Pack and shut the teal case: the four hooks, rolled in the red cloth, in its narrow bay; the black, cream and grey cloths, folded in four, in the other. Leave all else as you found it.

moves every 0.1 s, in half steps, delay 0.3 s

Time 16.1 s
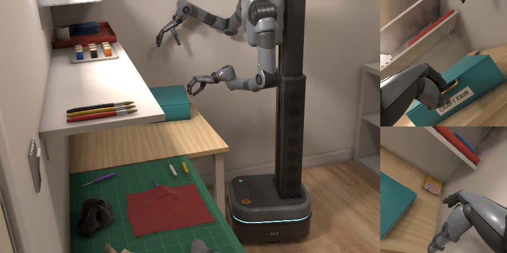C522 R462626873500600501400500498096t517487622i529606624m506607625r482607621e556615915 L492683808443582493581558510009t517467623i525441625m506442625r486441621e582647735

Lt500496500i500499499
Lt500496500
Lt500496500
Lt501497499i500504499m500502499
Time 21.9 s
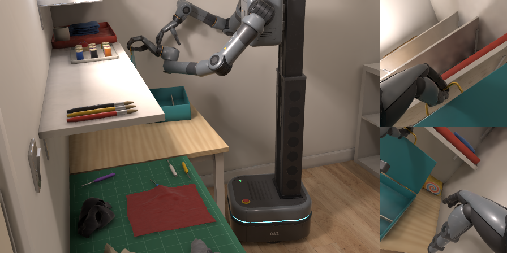C522 R462626873500600501400500498096t517487622i529606624m506607625r482607621e556615915 L414614799404524488524597503000t516457622i524447623m506446623r486442620e529628740

hold
hold
hold
L496500499
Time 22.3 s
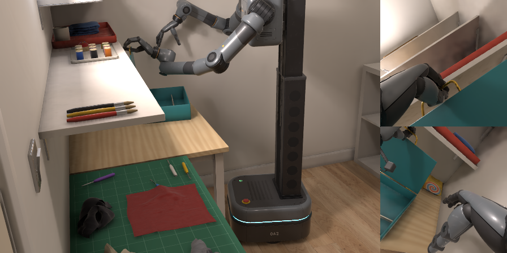C522 R462626873500600501400500498096t517487622i529606624m506607625r482607621e556615915 L411615799403521488521598502000t516456622i524446624m506446623r486442620e525625741

L491500499499500502500
L485502497501500503500t501500500i500501500m500499500
L482504498501500503500t500502501i500499501m500498501r500499500
L479504498499500504500i500499500
L479508498
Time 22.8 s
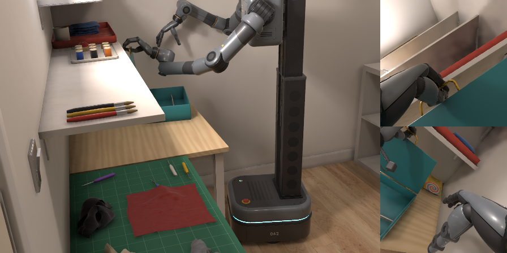C522 R462626873500600501400500498096t517487622i529606624m506607625r482607621e556615915 L409615798403521488520598502000t516456622i524446624m506446623r487443620e525625742

L484508499499500502500t501498500i500503499m500501500
L487508498499500502500t502494498i500506498m500502499
hold
Lt501501501i500502500m500501500
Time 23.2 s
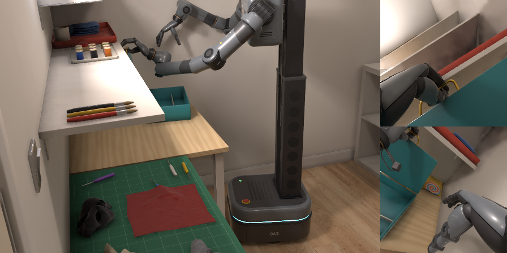C522 R463626873500600501400500498096t517487622i529606624m506607625r482607621e556615915 L405615798402518488518598502000t516456622i524444624m506444624r486442620e522622744

Lt501502501
hold
Lt501500500i500503499
L496504499t501502500i500501499
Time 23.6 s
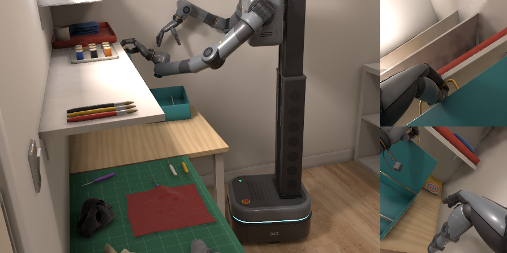C522 R463626873500600501400500498096t517487622i529606624m506607625r482607621e556615915 L404616798402517488517598502000t516455622i524445625m506445624r486442620e521621745

Lt501505501i500500499m500499500r500501500
L494502498t501511501i501494500m500494500r500497500
L496502499t501508501i500498500m500498500r500500501
L496502499t500514501i501494500m500494500r500495500
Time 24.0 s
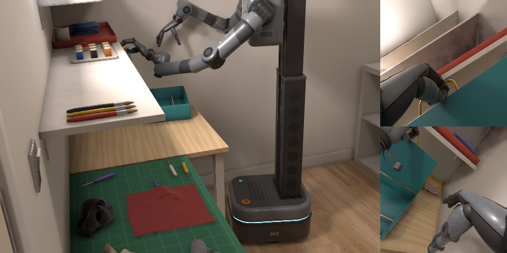C522 R463626873499600501400500498096t517487622i529606624m506607625r482607621e556615915 L404615798402518488517598502000t516456622i524445625m506445624r486442620e521621745

L496504499t500512501i500498500m500498500r500499500
L496504499t500518501i501493500m500493500r499493500
L496506499t501520501i501494500m500494500r499494500
L498508499t501519501
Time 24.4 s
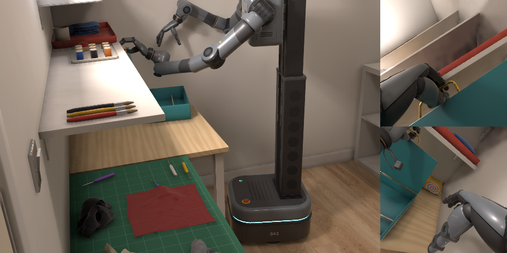C522 R463626873499600501400499498096t517487622i529606624m506607625r482607621e556615915 L404614798402518488517598502006t517462622i525440624m506440624r486439621e521621745

L501512498t501518501
L507514500t501516501
L513514502t501516501
L521514502t501516501
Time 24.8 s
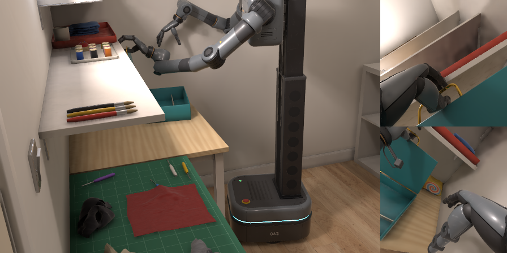C522 R463626873499600501400499498096t517487622i529606624m506607625r482607621e556615915 L404612798402518489518598502021t517471622i525434624m506434624r486433621e521621745

L525512502
L525512502t500515501
L525512502t500515501i500499500m500499500r500499500
L529512503
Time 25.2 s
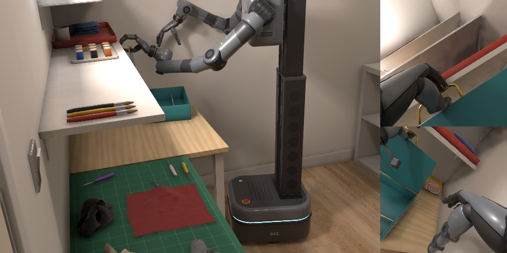C522 R463626873499600501400499498096t517487622i529606624m506607625r482607621e556615915 L408611798402518489518598502024t518473623i525433624m506433624r486433621e522622743

L535510505t500513501i500498500m500498500r500498500
L542506506
L544504506i500498500m500498500r500498500
L540502505
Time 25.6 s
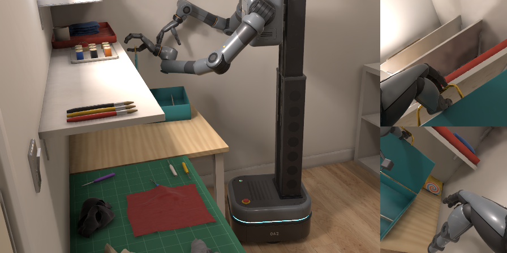C522 R463626873500600501400500498096t517487622i529606624m506607625r482607621e556615915 L415611799402518489518598502029t517478623i525433624m506432624r486432621e526626740

L532500502t500505500
L518500502t500501500
Lt500498500
Lt500495499
